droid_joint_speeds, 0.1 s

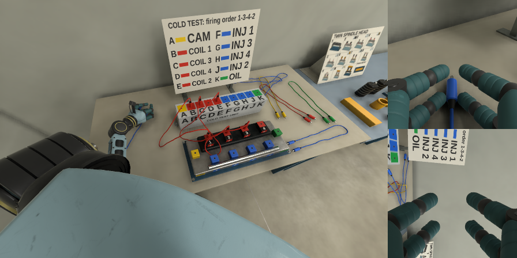R joints 76 96 -60 114 144 -36 -51, 509 -291 1238, 70 69 -21, 8 21 97, 30, tips 19 -23 131, 19 23 131, -19 23 131, -19 -23 131. L joints -20 -1 39 111 61 -40 36, 443 454 847, 93 9 -36, 9 -100 0, 9, tips 19 15 130, 19 -11 128, -19 -15 130, -19 14 129. Torso joints 706. Base. Head 25 58. Camera 113 27 1392, 48 22 -85, 42 -91 0

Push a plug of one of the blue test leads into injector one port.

[0.00, 0.00, 0.00, 0.00, -0.01, 0.00, 0.01, 0.73, 0.000, 0.000, 0.000, 0.000, 0.000, 0.000, 0.000, 0.000, 0.000, 0.000, 0.000, 0.000, -0.01, 0.00, 0.00, -0.01, 0.02, 0.02, -0.04, 0.82, 0.000, 0.000, 0.000, 0.000, 0.000, 0.000, 0.000, 0.000, 0.000, 0.000, 0.000, 0.000, 0.000, 0.000, 0.000, 0.00, 0.00, 0.00]
